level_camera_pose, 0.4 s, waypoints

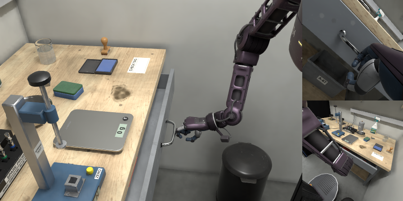R 85 767 767, -46 89 5, -88 -46 10, 6, tips 15 26 90, 15 53 92, 5 36 62, -9 34 55, -18 33 50. Camera 786, -3 60 80, 100 4 0
R521692442454589505412454510006t500500500i500500500m500500500r500500500l500500500

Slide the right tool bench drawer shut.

R501692445451587509415450515008i498504501m500500499r500500499
